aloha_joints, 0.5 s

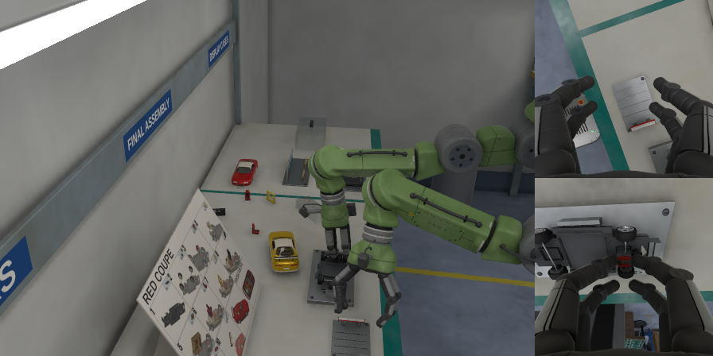R joints -3 17 54 17 43 -121 137, 558 -166 53, -18 0 -98, -3 -100 0, 14, tips 18 -14 147, 18 16 146, -18 14 146, -18 -14 146. L joints -17 -16 75 47 111 129 -55, 514 159 122, 13 35 -93, 93 -36 -1, 72, tips 18 44 147, 18 -44 147, -18 -44 147, -18 44 147. Torso joints 746. Base. Camera 588 1095 875, 12 -89 -44, -99 -13 0
[-0.304, -0.286, 1.302, 0.815, 1.946, 2.246, -0.962, 0.57, 0.018, 0.044, 0.147, 0.018, -0.044, 0.147, -0.018, -0.044, 0.147, -0.018, 0.044, 0.147, -0.059, 0.289, 0.947, 0.297, 0.744, -2.120, 2.385, 0.11, 0.018, -0.014, 0.147, 0.018, 0.016, 0.146, -0.018, 0.014, 0.146, -0.018, -0.014, 0.146, 0.746, 0.000, 0.000, 0.000]

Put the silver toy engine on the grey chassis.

[-0.304, -0.287, 1.302, 0.815, 1.946, 2.246, -0.962, 0.57, 0.018, 0.044, 0.147, 0.018, -0.044, 0.147, -0.018, -0.044, 0.147, -0.018, 0.044, 0.147, -0.059, 0.289, 0.947, 0.295, 0.745, -2.122, 2.387, 0.14, 0.018, -0.017, 0.147, 0.018, 0.018, 0.146, -0.018, 0.016, 0.146, -0.018, -0.016, 0.146, 0.746, 0.000, 0.000, 0.000]
